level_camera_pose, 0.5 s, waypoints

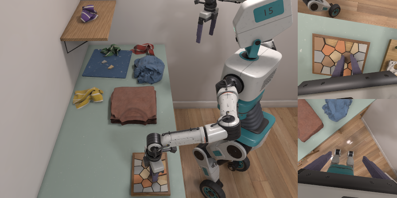R 343 685 1334, 0 100 0, 69 0 72, 128. L 24 1026 595, 0 100 0, 31 0 -95, 23. Base. Camera 1060, 0 67 74, 100 0 0
R586671583500600500569500572128 L506757399500600500531500405023 B500500500

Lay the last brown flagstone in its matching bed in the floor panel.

L506753400 B501500500
